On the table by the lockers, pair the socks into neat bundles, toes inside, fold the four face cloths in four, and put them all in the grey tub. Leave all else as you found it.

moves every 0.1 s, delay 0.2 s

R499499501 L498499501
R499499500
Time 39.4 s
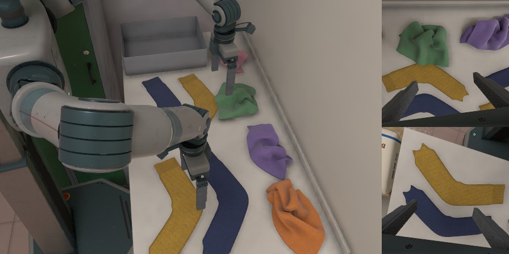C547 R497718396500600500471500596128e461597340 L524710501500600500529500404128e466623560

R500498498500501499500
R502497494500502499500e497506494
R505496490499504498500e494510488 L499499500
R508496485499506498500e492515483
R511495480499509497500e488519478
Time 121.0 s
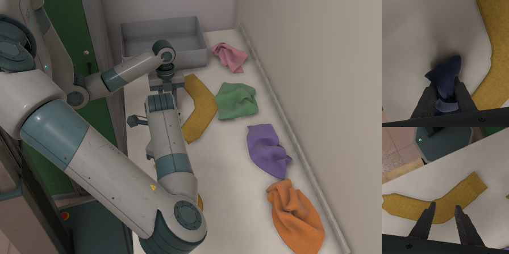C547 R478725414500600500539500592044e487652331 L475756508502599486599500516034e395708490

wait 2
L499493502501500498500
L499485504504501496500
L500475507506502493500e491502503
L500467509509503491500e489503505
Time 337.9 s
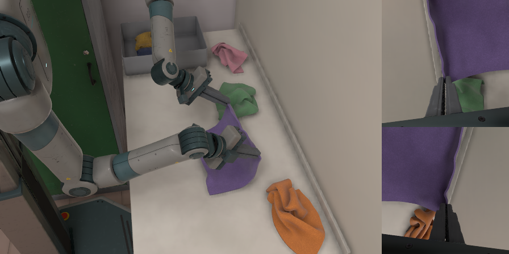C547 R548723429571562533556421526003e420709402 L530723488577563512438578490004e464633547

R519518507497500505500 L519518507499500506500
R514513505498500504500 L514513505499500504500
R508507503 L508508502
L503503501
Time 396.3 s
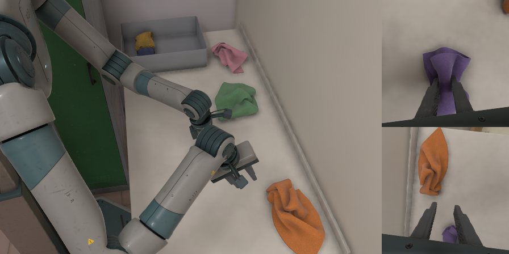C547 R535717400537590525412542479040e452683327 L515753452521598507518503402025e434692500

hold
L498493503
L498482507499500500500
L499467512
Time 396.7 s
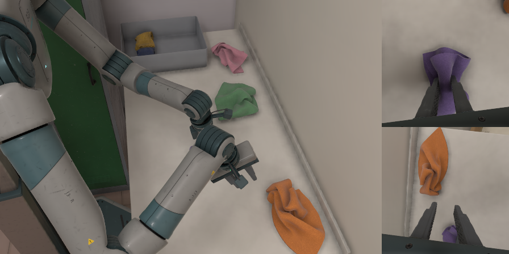C547 R535717400537590525412542479040e452683327 L515753452520598507518503402025e434692500

L499454517499499500497
L501446523500496498500
L502445526500493497500
L503450527500491495500
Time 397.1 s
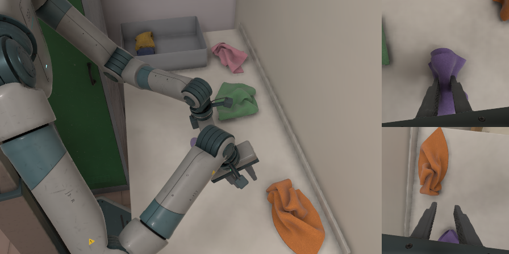C547 R535717400537590525412542479040e452683327 L515740457521598506519502402024e435691505

L503456527500489493500
L503466524500490493500e502496514
L503475519500491494500
L502485512
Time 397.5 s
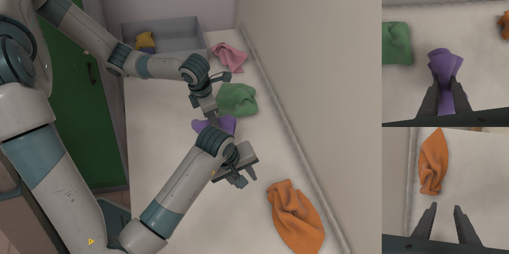C547 R535717400537590525412542479040e452683327 L517726465526596507528500404023e436690509

L500492506
hold
hold
hold
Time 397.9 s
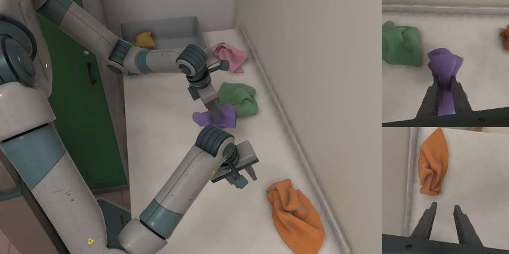C547 R535717400537590525412542479040e452683327 L518722469529595509534498406023e436689512

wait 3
L498499501
hold
hold
L499499502
L501497504500499500500
L504493509499497499500e501500498
L507488516499496499500e501500496
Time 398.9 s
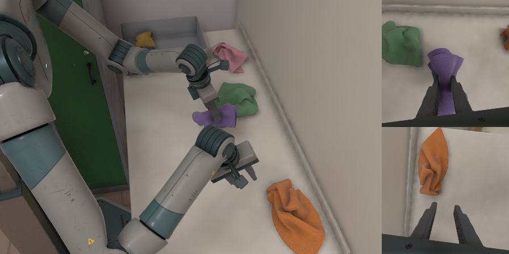C547 R535717400537590525412542479040e452683327 L518722469529595509534498406023e436689512

L509484525499494499500e500501494
L510480534499492498500e501501493
L510478545499490498500e500502494
L508478555499488498500e498502494
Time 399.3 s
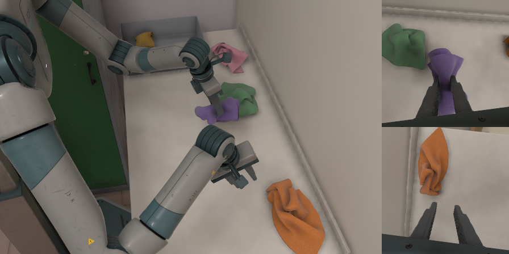C547 R535717400537590525412542479040e452683327 L520718474530595509538497408023e436689511

L505480564499486498500e496503495
L499483571500484498500e493505495
L492487577500483497500e490507496
L485491580500482497500e488509497
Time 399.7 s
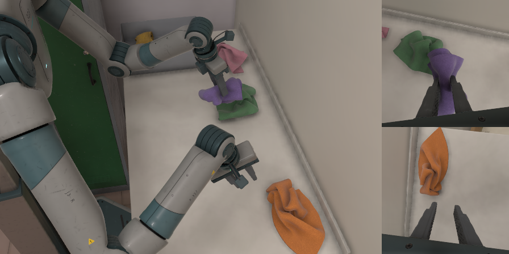C547 R535717400537590525412542479040e452683327 L524711492530595511550494414023e435690510

L477496581500482497500e485511497
L471500578500482498500e484511497
L467504573501483498500e483511496
L466506564501484498500e483510495
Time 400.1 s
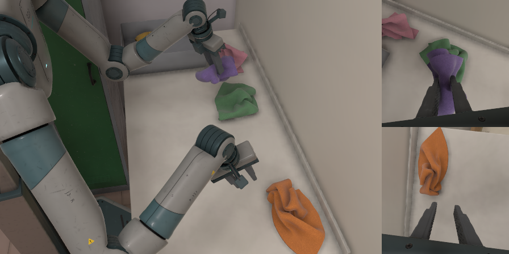C547 R535717400537590525412542479040e452683327 L519709521530594516567491427023e429694509

L466507555501486498500e484510495
L470506544501489499500e487508495
L475505533501491499500e490506496
L483503521e494503497
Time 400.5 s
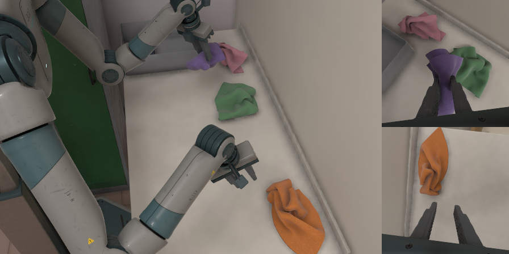C547 R535717400537590525412542479040e452683327 L511710539530593520577489437023e425697508

hold
hold
L498500502501499500500
hold
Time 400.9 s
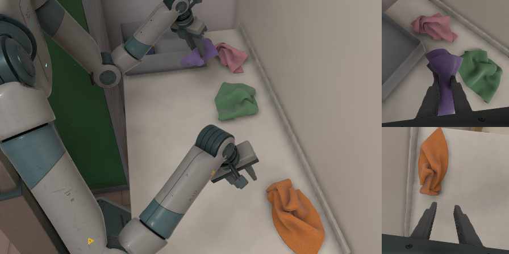C547 R535717400537590525412542479040e452683327 L506712546529593522581489442023e422699506

hold
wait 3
L498499502
L499498506500499500500
L499496514500497501500
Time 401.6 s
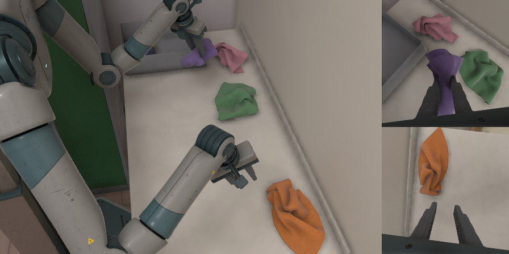C547 R535717400537590525412542479040e452683327 L506712546529593523581489442023e422699506

L500494524499494501500e514492506
L499492537499491501500e519489508
L498490548499488501500e524485511
L496488560500485502500e528481516
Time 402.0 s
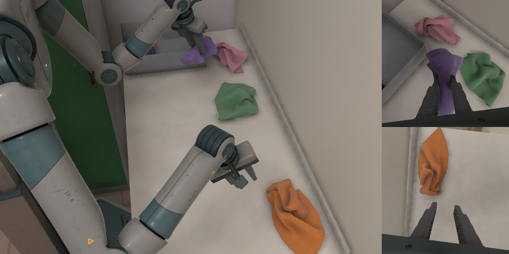C547 R535717400537590525412542479040e452683327 L506711551527593524583490445023e425697508

L493487569500483502500e531477520
L488486576499481503500e533472523
L482486581499479503500e534468526
L477486583498478503500e534465528
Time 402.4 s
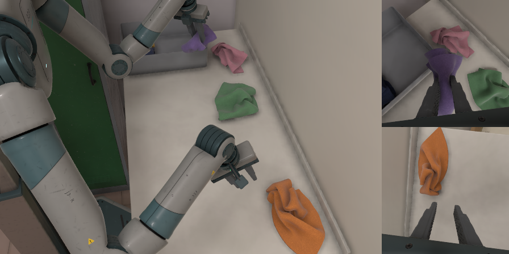C547 R535717400537590525412542479040e452683327 L506708568522594526590491458023e432692512

L472488583498477503500e533463528
L467491579498478503500e532462528
L465495572498479503500e529461526
L464500563498481503500e526462524
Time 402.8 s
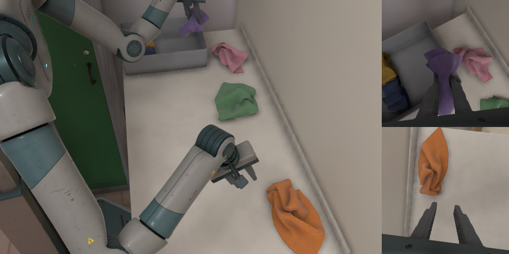C547 R535717400537590525412542479040e452683327 L501704595512595528598493481023e443682521

L466504554498483503500e524462521
L470508544498485504500e522464517
L475510533498488503500e520466514
L482512523498491503500e519468510
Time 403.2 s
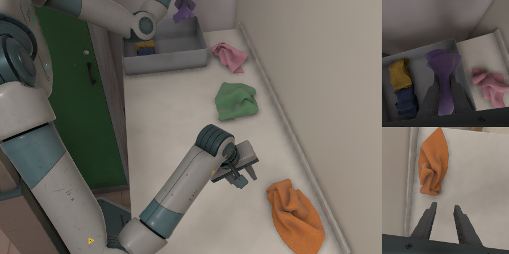C547 R535717401537590525412542479040e452683327 L489704619502597526600496505023e454666530

L488512515498494503500e517470507
L494512509498496503500e516471504
L498510504498498502500e513475503
L502508501e511479501
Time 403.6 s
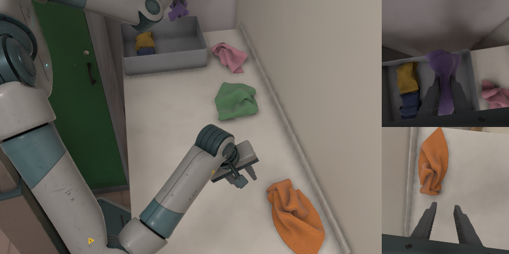C547 R535717401537590525412542479040e452683327 L484708627497597523599499515023e459658533

L503506499499500501500e509483501
L503504499e507487501
L502502499500501501500
hold
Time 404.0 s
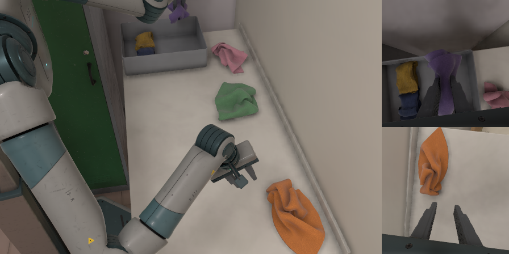C547 R535717401537590525412542479040e452683327 L485711628495598520599502516023e463651533

L499500499
hold
hold
hold
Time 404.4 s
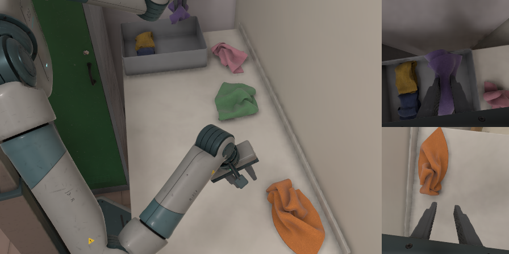C547 R535717401537590525412542479040e452683327 L485712627495598520599502515023e464649532

hold
L500505499
L501513499499499500497
L502524498
L502532498
L502538498500500500500
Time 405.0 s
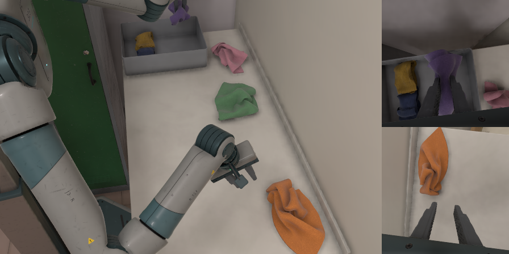C547 R535717400537590525412542479040e452683327 L486714627494598520599502515022e463650532

L502539498
L501540498
L500540499
L499541500
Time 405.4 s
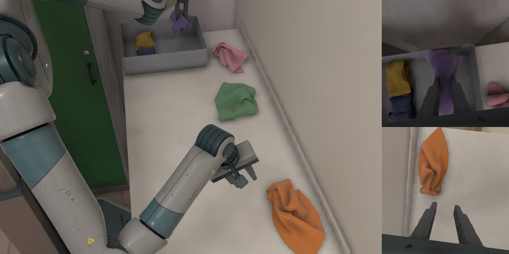C547 R535717401537590525412542479040e452683327 L487725627494598520599503516022e460655534

L499540500
L499537500
L499533499
L499526499
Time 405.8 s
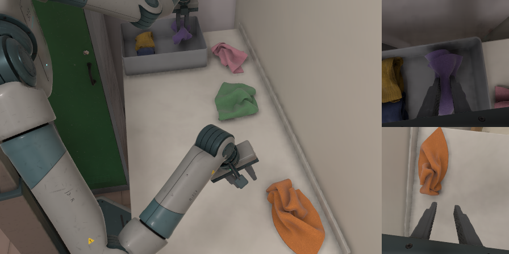C547 R535717401537590525412542479040e452683327 L487739627494598520599503516022e456660537

L499519499
L500511499
hold
hold
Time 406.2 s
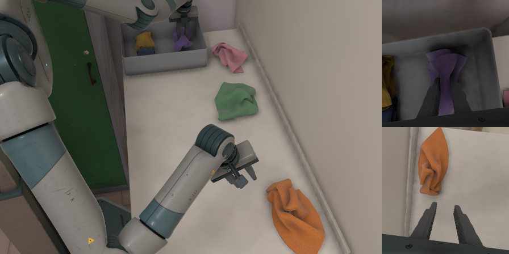C547 R535717401537590525412542479040e452683327 L487749627494598520599503516021e453663540

L498501500
hold
hold
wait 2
L498501500500500500513
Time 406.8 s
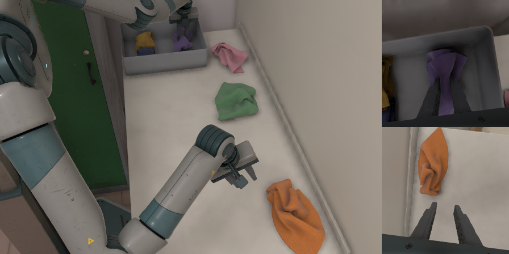C547 R535717400537590525412542479040e452683327 L487750626494598520599503516021e452663540

hold
hold
hold
L499500500500500500513
hold
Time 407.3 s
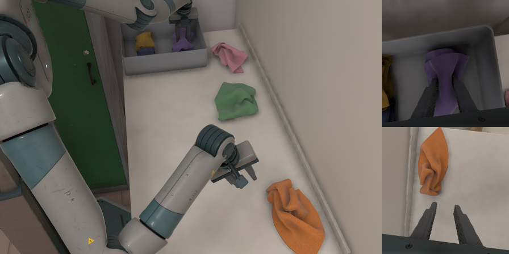C547 R535717401537590525412542479040e452683327 L487750626494598520599503516034e452663540

hold
hold
L499500500500500500514
hold
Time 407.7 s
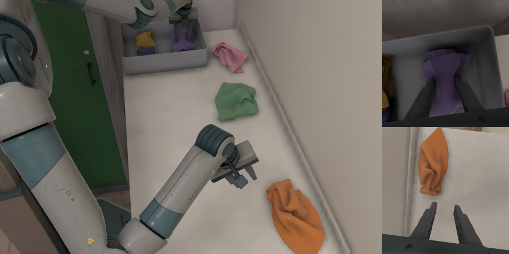C547 R535717401537590525412542479040e452683327 L487750627494598520599503516047e452663540

L498500500
hold
L498500499
L499501499
hold
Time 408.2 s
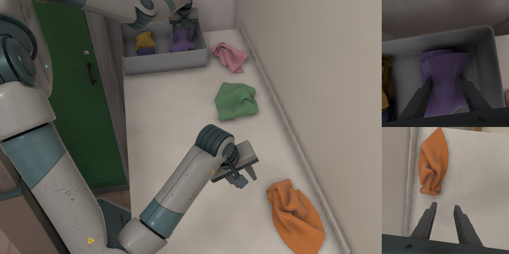C547 R535717401537590525412542479040e452683327 L487751627494598520599503516061e452663541

hold
hold
L498500500
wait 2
L499501500
hold
L499500500
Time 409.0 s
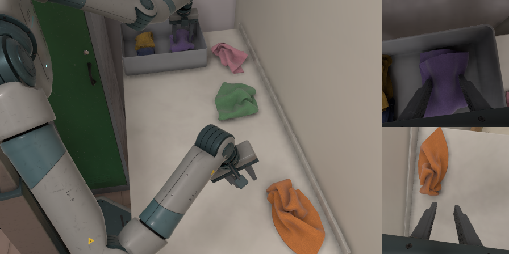C547 R535717400537590525412542479040e452683327 L487751627494598520599503516061e452663541

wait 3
L498501500
L498500500500500499497
L498500500500500499496
L499500500500500500490
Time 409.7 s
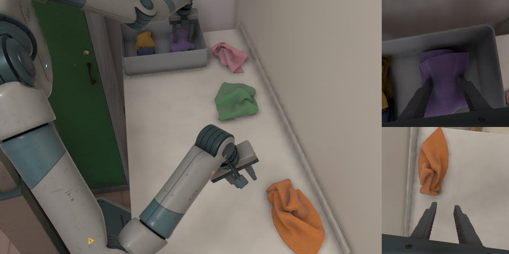C547 R535717400537590525412542479040e452683327 L487751627494598520599503516061e452663541

L499500500500500500516
L499500500
hold
L499499499
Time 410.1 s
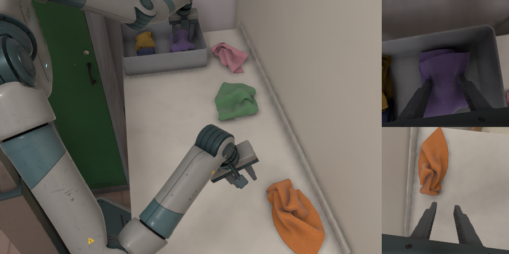C547 R535717401537590525412542479040e452683327 L487751627494598520599502516074e452663541

L499498499500500500513
L499499499
L499500500
hold
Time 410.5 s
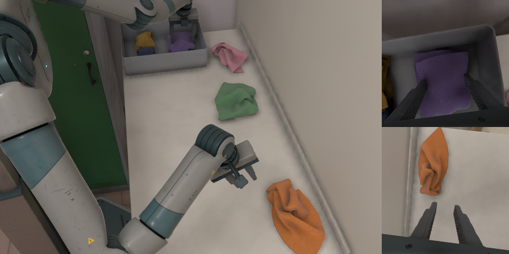C547 R535717401537590525412542479040e452683327 L487751627494598520599503516087e452663541

L498500500500500500513
L498500500
L498501500
hold
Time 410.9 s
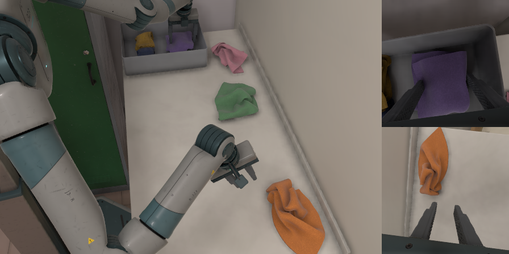C547 R535717401537590525412542479040e452683327 L487751627494598520599503516099e451663541

hold
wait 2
L498488499
L498476498500500499494
L498458496
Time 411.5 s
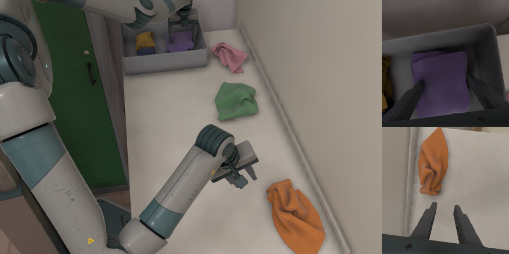C547 R535717400537590525412542479040e452683327 L487752627494598520599503516099e451663541

L497446493500500499490
L497441490500500500491
L496445489500500501497
L495456490500500501500
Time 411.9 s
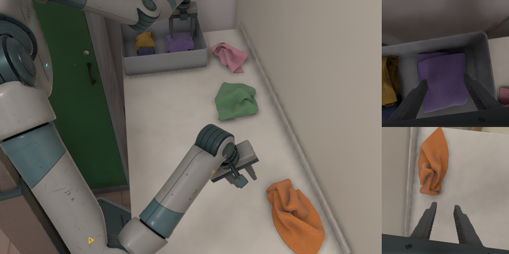C547 R535717401537590524412542479040e452683327 L487741626495598520599502516083e455662535

L496467492
L497480495
hold
L498496499
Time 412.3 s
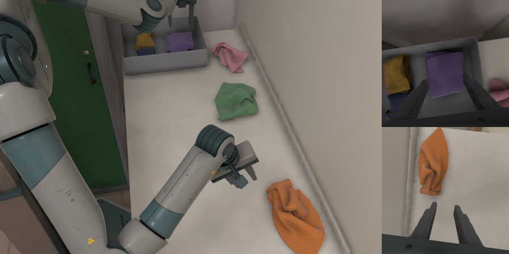C547 R535717400537590525412542479040e452683327 L486725622495598520599502515080e460658529

hold
hold
hold
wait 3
L500498501500502500500
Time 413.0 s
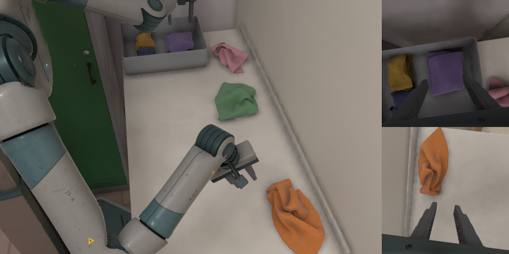C547 R535717401537590525412542479040e452683327 L485723622495598520599502515080e461657528

L503496502501505500500
L507494504502509500500
L510491505503513500500
L514489506504517501500e497504503
L519486507504521502500e494506504
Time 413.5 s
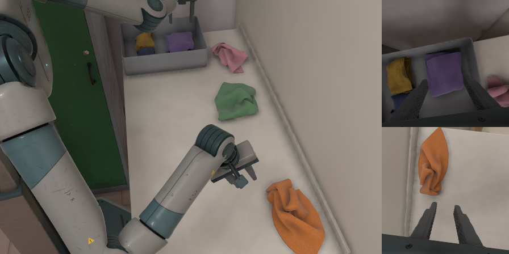C547 R535717401537590525412542479040e452683327 L487722623496598522600502509080e461657528

L522485506505526503500e493508505
L527484505506530503500e493509504
L531484502507534504500e492510503
L535484497507538505500e491512503
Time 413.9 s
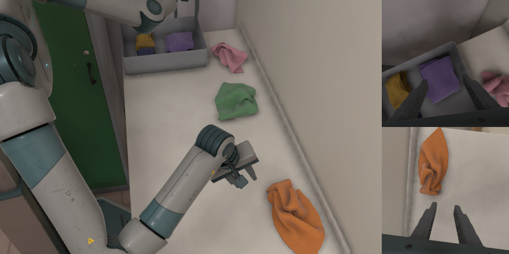C547 R535717400537590525412542479040e452683327 L494718624499596527599505484080e460659528

L538485492508542507500e491513503
L542486487508545509500e491512502
L544489481508548510500e491512502
L545490475508550511500e491511502
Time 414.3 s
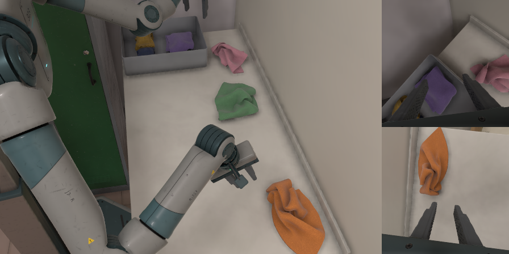C547 R535717401537590525412542479040e452683327 L506712623507594534582514444080e457663529

L544494469508552513500e491511502
L543497463508554514500e491510502
L541502458508555515500e491510502
L538506454507555516500e492508501
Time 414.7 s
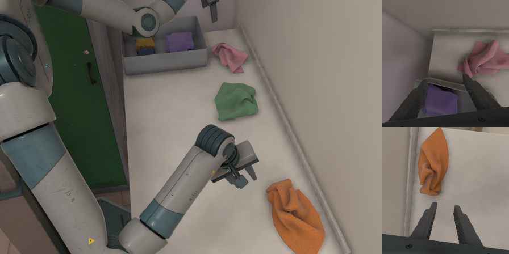C547 R535717401537590525412542479040e452683327 L521709614514592537536530412080e454667529

L534511450507555516500e492509501
L530515447507555517500e492509501
L525519444506555517500e492509501
L519523443505554518500e492508501
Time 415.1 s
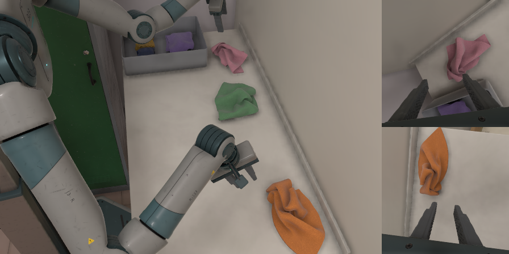C547 R535717400537590525412542479040e452683327 L533712599520592535471539413080e451670529

L513526443505552517500e492508500
L507529445504549517500e492508500
L502531447503547516500e492508500
L498531449502544516500e494507500
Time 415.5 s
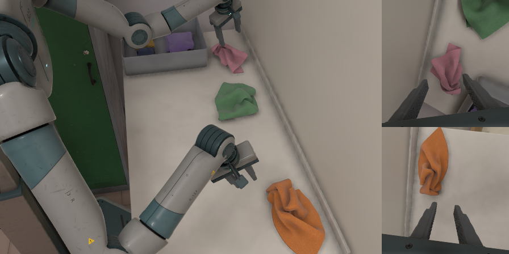C547 R535717400537590525412542479040e452683327 L539721577520594529416532456080e447675529

L494531453501541515500e494506500
L491529457501538514500e495505500
L490527462500534512500e495504500
L489524467500529511500e496504500
